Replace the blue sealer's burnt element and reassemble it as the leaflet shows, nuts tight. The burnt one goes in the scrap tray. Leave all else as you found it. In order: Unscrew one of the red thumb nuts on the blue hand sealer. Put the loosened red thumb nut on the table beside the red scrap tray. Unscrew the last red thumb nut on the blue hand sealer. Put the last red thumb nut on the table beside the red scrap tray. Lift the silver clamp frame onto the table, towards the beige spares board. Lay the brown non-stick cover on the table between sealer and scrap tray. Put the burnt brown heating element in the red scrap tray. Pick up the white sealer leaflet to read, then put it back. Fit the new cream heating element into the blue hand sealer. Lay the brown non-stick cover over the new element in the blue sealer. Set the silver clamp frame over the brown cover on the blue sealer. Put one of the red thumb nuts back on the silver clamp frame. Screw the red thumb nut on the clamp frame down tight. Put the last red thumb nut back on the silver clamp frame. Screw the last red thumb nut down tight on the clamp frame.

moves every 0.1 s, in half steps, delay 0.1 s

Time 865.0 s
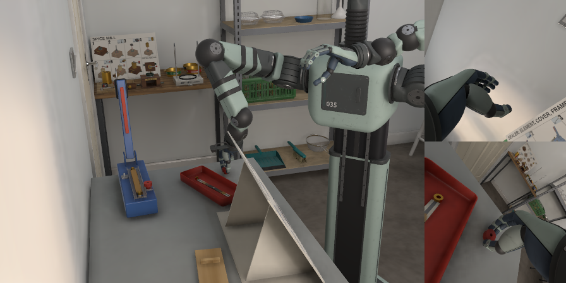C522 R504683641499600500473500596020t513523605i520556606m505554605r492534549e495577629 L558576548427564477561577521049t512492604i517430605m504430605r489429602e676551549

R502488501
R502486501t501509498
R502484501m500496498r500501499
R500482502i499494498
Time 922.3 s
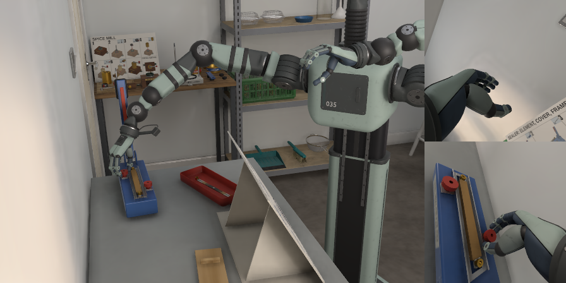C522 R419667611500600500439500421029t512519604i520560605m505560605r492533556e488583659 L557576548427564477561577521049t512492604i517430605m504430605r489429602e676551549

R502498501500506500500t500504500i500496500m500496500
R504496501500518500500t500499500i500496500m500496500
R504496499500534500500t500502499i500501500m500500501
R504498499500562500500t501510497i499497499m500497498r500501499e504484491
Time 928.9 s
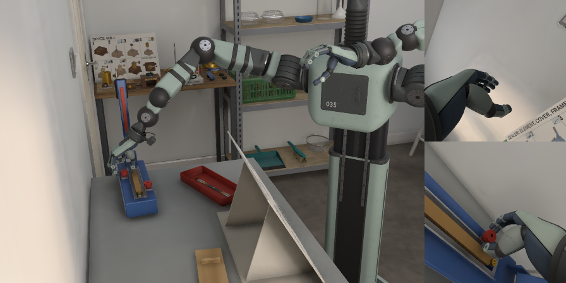C522 R419667611500600500405500469032t512516604i520561605m505561605r492534552e489579655 L557576548427564477560577521049t512492604i517430605m504430605r489429602e676551549

R502496500498410500500
R503498503498442500500r500500501
R503496503500478500500
hold
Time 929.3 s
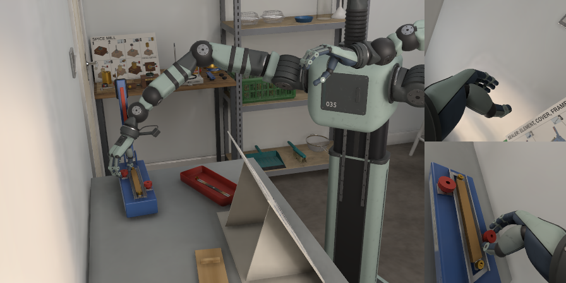C522 R419667610500600500438500422032t513517604i520561605m505561605r492534555e488583660 L557576548427564477561577521049t512492604i517430605m504430605r489429602e676551549

hold
hold
R502498501
Rt500503500i500496500m500497500
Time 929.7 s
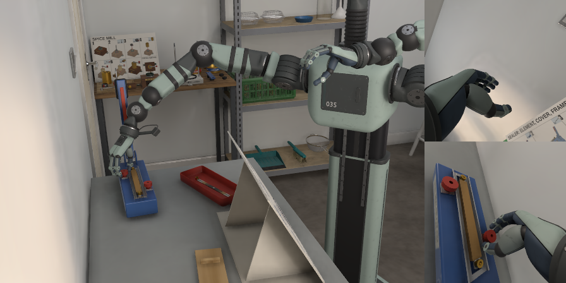C522 R419667610500600500439500421031t513517604i520561605m505561605r492534555e488583660 L558576548427564477561577521049t512492604i517430605m504430605r489429602e676551549

Rt500504500i500495500m500496500
R504498501500502500500i500495500m500496500
R504498501500504500500t500503500i500496500m500496500
R502496500500512500500t500503501m500496501
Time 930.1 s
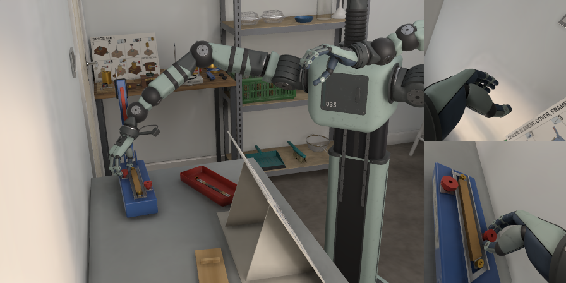C522 R419667611500600500438500421024t513520604i520556605m505557605r492534555e488584660 L557576548427564477561577521049t512492604i517430605m504430605r489429602e676551549

R502496500500526500500t500499501i499499500m500499501
R504498499500548500500t500507499i499495499m500498499r500500499
R504498501500574502500t502517495i499492498m500494497r500500497
R504498501500592502500t503522492i499490496m499491495e503484462
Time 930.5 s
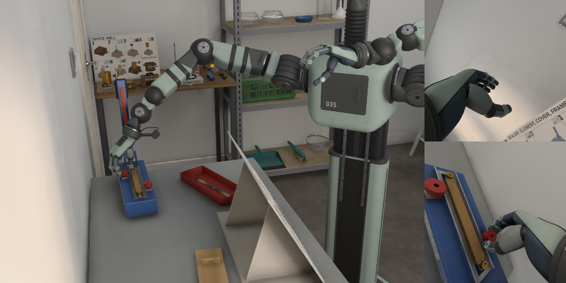C522 R419667610501600500420500440021t512521605i520554605m505555605r492534555e489581659 L557576548427564477561577521049t512492604i517430605m504430605r489429602e676551549

R502496501500600502500r500500498
R502496501502602501500t503522492i498488496m500489496r500500498
R500496502502602501500t503521493r500500498
R502496501500594502500m500490497r500500498
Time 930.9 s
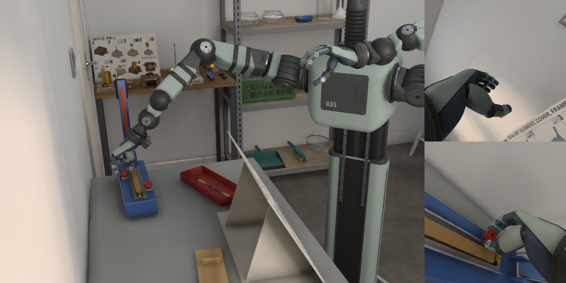C522 R419667610500600500400500508018t512523604i521553605m505554604r492534552e489579647 L557576548427564477561577521049t512492604i517430605m504430605r489429602e676551549

R503496503500582502500t504522492r500500498
R503496503500558500500t504520494i497490497m499491497r500501498
Rt504518494i498491497m500493497r500501498
R503496503500506500500t503516496i498492498m500494498r500501498
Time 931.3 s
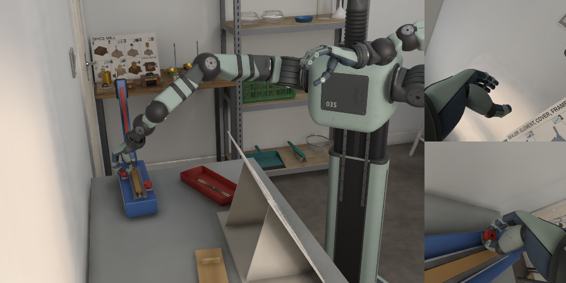C522 R420668610500600500417500556018t512523604i520553605m505553605r492534549e491587629 L557576547427564477561577521049t512492604i517430605m504430605r489429602e676551549

Rt503513496i498492498m500495498
Rt503512497i498493498m500496498r500501499
Rt501506499i499496499m500498499
R502496501500498500500t499500500i501500500m500500501r500500501
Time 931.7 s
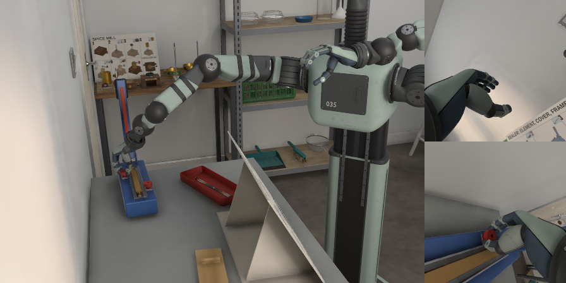C522 R420668610500600500417500556019t513522604i520553606m505553605r491535547e492588628 L557576548427564477561577521049t512492604i517430605m504430605r489429602e676551549

R502498501500488500500m500501500r500499501
R504498501500474500500t500500499i500501500
R502498501500454500500i500501500m500501500
R502498501498434500500t500499500i500501500m500501500
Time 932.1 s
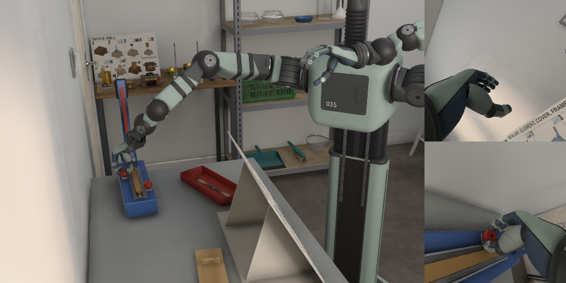C522 R420668610500600500411500545022t513520604i521555606m505555605r491535548e491586631 L557576548427564477561577521049t512492604i517430605m504430605r489429602e676551549

R502498501498418499500t500496500i500505499m500505500
R504498499500408498500t500495500i499506499m500506499r500499503
R504498499500406500500t500498500i499505500m500505500r500499505
R504498499498408500500r500499505e494508571
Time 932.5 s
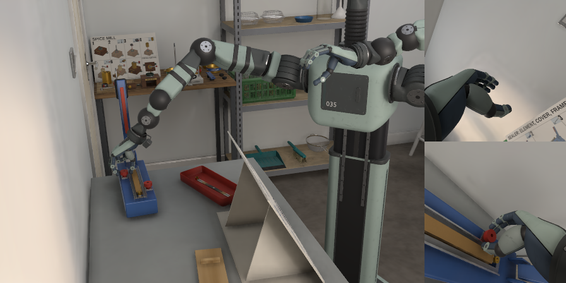C522 R419667610500600501401500486031t513516604i520560605m505560605r492534550e489579648 L557576548427564477561577521049t512492604i517430605m504430605r489429602e676551549

R502498500498408499500t500501500r500500504
R502498500498406499500
R502498501498424500500t500501500
R503496503500462502500r500500501
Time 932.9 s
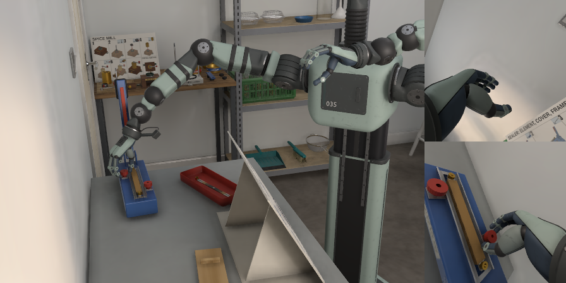C522 R419667610500600500431500428032t513517604i520561605m505561605r492534555e488582659 L557576548427564477561577521049t512492604i517430605m504430605r489429602e676551549

R502496501500490500500
hold
hold
hold
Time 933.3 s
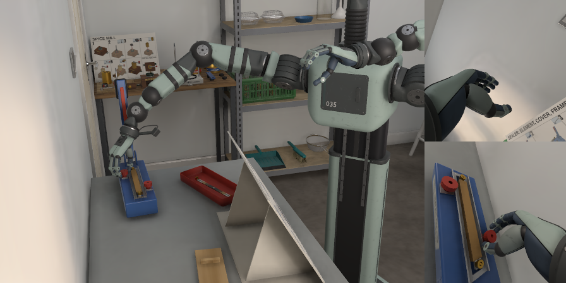C522 R419667610500600500438500421031t513517604i520561606m505561605r492534555e488584660 L557576548427564477561577521049t512492604i517430605m504430605r489429602e676551549

Rt500503500i500496500m500496500
R502498501500502500500t500504500i500494500m500495500
R502498501500504500500t500504500i500494500m500495500
R504498501500508502500t500504500i500496500m500495500
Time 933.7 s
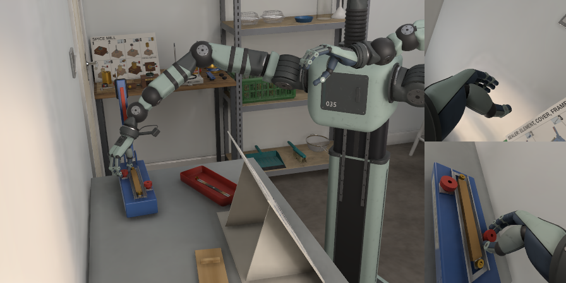C522 R419667611500600500438500422024t513520604i520557606m505557605r492534555e488584660 L557576548427564477561577521049t512492604i517430605m504430605r489429602e676551549

R504496501500518502500t500499500i500499500m500499500
R504496499500534500500t500507499i499496499m500497499r500500499
R502498500500562500500t501513496i499493497m500495497r500500497
R502498501500584500500t502515496i499492497m500494497
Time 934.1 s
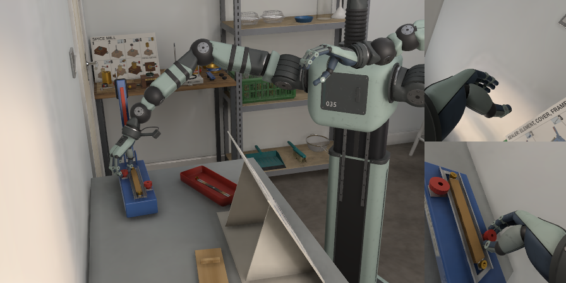C522 R419667611500600500424500435021t512522604i520555605m505555605r492534555e488582660 L557576548427564477561577521049t512492604i517430605m504430605r489429602e676551549

R502496501500596502500t502515496m500494498r500500498
R502496501502600501500t503517495i498491498m500493498r500500498
R502496501502600501500t503518494i498491497m499492497r500500498
R503496503500600502500t503520493i498490497r500500498
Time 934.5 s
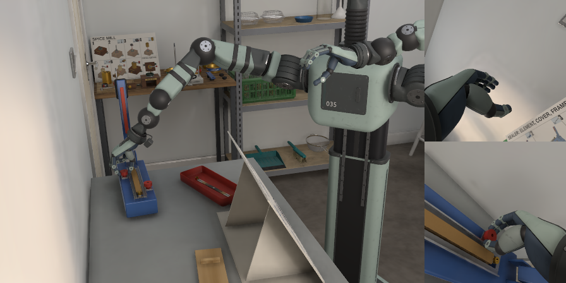C522 R419667610500600500400500499019t513523604i520554605m505554605r492534552e489579649 L557576548427564477561577521049t512492604i517430605m504430605r489429602e676551549

R503496503500588502500r500500498
R503496503500570502500r500501498
R503496503500540502500r500501498
R503496503500516500500
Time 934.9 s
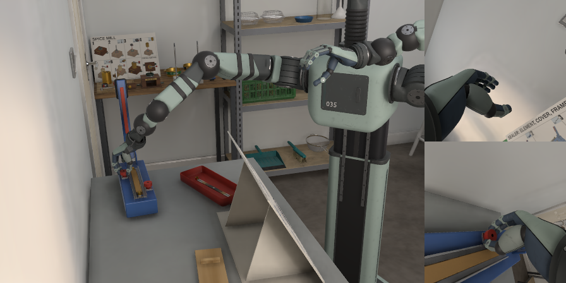C522 R420668610500600500416500554018t513523604i520554605m504554605r492534549e491586630 L557576547427564477561577521049t512492604i517430605m504430605r489429602e676551549

hold
Rr500501499
Rt501514496i499492498m500494498
R503496503500496502500t500505499i500497499m500498499
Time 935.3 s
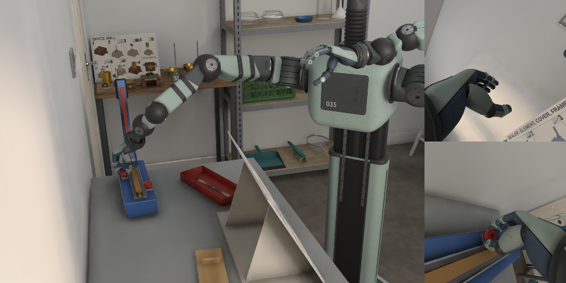C522 R420668610500600500418500557018t513523604i520554605m504554605r492535548e492588627 L557576548427564477561577521049t512492604i517430605m504430605r489429602e676551549

R503496503500492502500t500499500i500501500m500501500r500499501
R503496503500482500500
R500498502500466498500i500501500m500501500
R502498501500444498500t499500500i500501500m500501500e488470569
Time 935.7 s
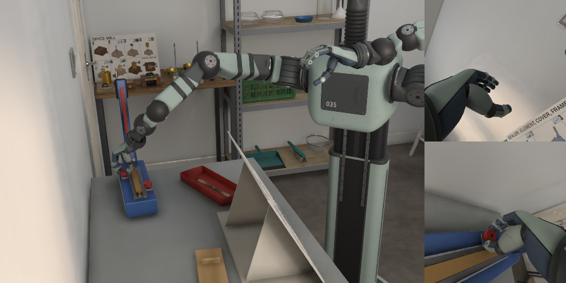C522 R420668610500600500412500548022t514521604i520556605m504555605r492535548e491586630 L557576548427564477561577521049t512492604i517430605m504430605r489429602e676551549

R502498501500424500500t499498500i500503500m500503500
R502498500498412500500t499496500i500505500m500505500r500500502
R502498500498406499500t499496500r500499504
R504498499498406499500t500498500m501503500r500499505
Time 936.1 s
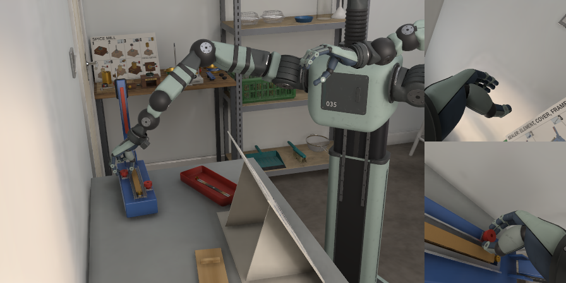C522 R419667611500600500400500495028t513518604i520560605m504559605r492534550e489580646 L557576548427564477561577521049t512492604i517430605m504430605r489429602e676551549

R504498499498408500500r500500504
R504498499500406500500m501501500r500500503
R502498501500410500500
R502498501498440500500
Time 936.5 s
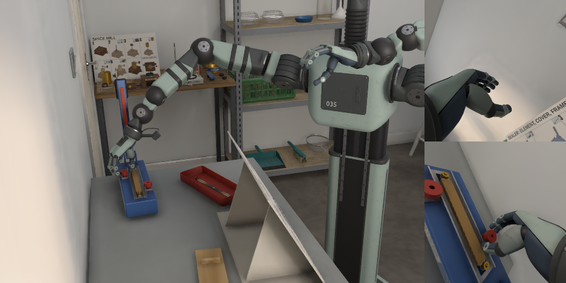C522 R419667610500600501426500433031t513517604i520561605m505561605r492534555e489581659 L557576548427564477561577521049t512492604i517430605m504430605r489429602e676551549

hold
hold
R504496501
hold
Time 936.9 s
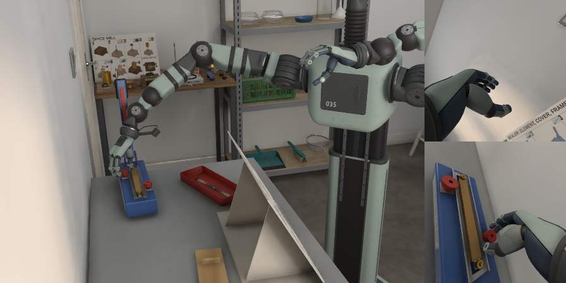C522 R419667610500600500439500421032t513517604i520561605m505561605r492534555e488584660 L557576548427564477561577521049t512492604i517430605m504430605r489429602e676551549

hold
Rt500503500i500496500m500497500
R502498501500502500500t500505500i500495500m500496500
R502496501500504500500i500495500m500496500
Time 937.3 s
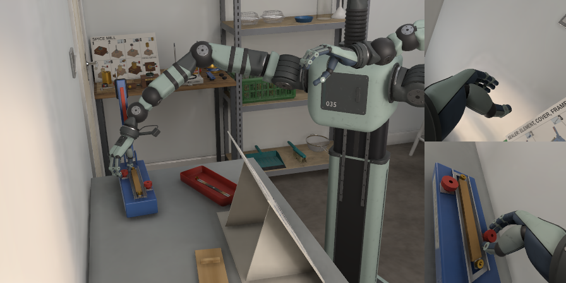C522 R419667611500600500439500421028t513518604i520559605m505560605r492534555e488584660 L557576548427564477561577521049t512492604i517430605m504430605r489429602e676551549

R504496501500506500500t500504500i500496500m500496500
R504496499500518500500t500504500i500497500m500496500
R504498499500534500500t500506499i499496499m500498499
R502498500502562500500t502515496i499493498m500495498r500500498
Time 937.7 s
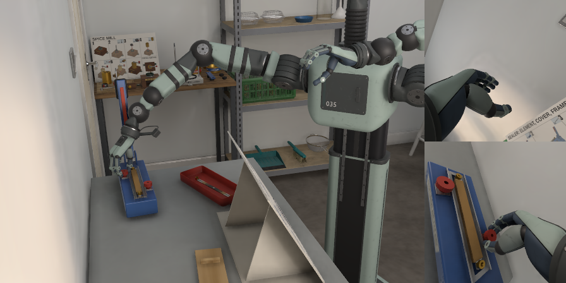C522 R419667611500600500431500428022t512521605i520555606m505555605r492534555e488583660 L557576548427564477561577521049t512492604i517430605m504430605r489429602e676551549

R502498501502586500500t503522492i498490496m499492496e503484470
R502496501500598502500r500500497
R502496501500600502500t504522493i498488497m499490497
R502496501502602501500i499487497r500500498
